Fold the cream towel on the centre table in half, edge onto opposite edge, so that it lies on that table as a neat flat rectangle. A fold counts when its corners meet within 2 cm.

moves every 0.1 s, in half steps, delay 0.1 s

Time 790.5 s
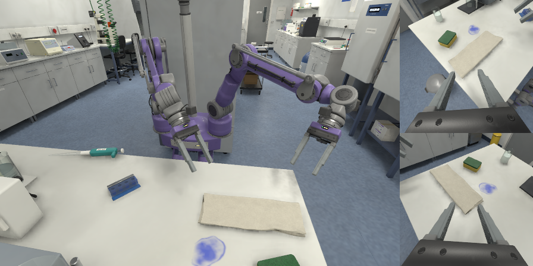C531 R499602368544570444421500438055e441533499 L575602364446570453434500575055e545540473

hold
hold
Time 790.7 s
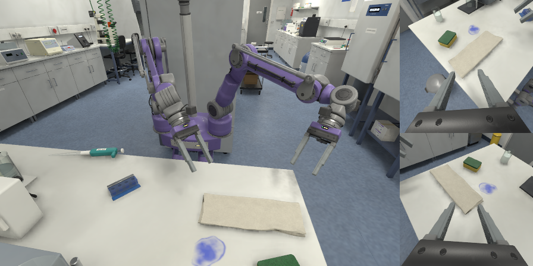C531 R499602368544570444421500438055e441533499 L575602364446570453434500575055e545540473

done
